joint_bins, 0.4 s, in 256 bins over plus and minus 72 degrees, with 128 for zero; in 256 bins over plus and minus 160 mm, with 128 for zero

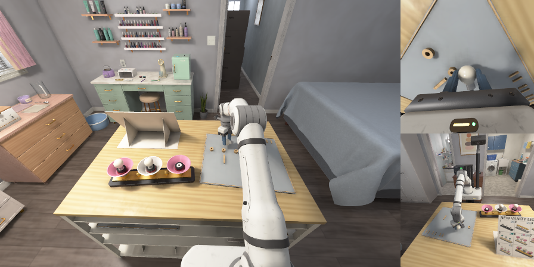R joints -3 54 66 -7 67 -41, 721 6 875, -11 -11 -99, 73 -69 0, 41. Torso joints 471. Base. Camera 9 153 1514, 78 2 -63, 3 -100 0

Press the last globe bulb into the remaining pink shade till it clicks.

136 120 144 152 104 97 72 128 128 128 128
